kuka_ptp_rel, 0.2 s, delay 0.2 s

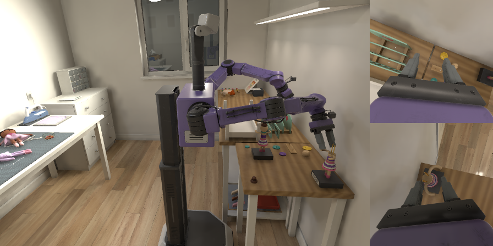R joints 101 1 68 51 46 114 77, 651 -105 969, 20 -48 -85, -92 -39 0, 48. L joints 134 54 48 105 62 71 42, 611 302 1045, 56 11 -82, 20 -98 0, 59. Torso joints 732. Base. Camera 134 -1096 1482, -14 92 -37, 99 13 -5

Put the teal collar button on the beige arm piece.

R: PTP_REL {A1 1.98, A2 0.67, A3 2.66, A4 9.18, A5 -1.49, A6 0.82, A7 0.32}
L: PTP_REL {A1 0.01, A2 -0.07, A3 0.02, A4 -0.01, A5 0.01, A6 0.04, A7 0.02}
